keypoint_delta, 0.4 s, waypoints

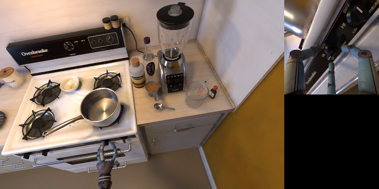R -302 844 239, -12 0 99, 3 100 0, 61, tips 0 -39 147, 33 19 146, -34 19 147. Camera 1685, -9 82 57, 99 11 0

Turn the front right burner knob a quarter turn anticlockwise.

R508500436498466500501535501t500483500i515509500m486509500
